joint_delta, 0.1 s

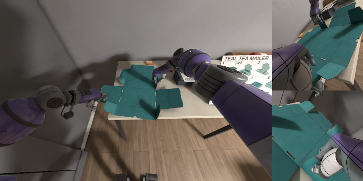R joints 100 16 -78 21 116 -76 -100, 636 -149 59, 7 1 -100, -7 100 0, 0, tips 16 38 124, 21 51 125, 5 48 125, -13 45 121. L joints 36 64 -26 123 62 -49 -2, 435 200 81, 9 -8 -99, -73 67 -12, 27, tips 17 -18 106, 16 -76 108, 6 -43 74, -10 -40 66. Torso joints 424. Base. Head 0 50. Camera 166 0 522, 64 0 -77, 0 -100 0

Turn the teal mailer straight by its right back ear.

R501498498498497496496500t500530486i497478489m500492496r501498499 L500500500500501501499500t500500500i500500500m500500500r500500499 B500500500
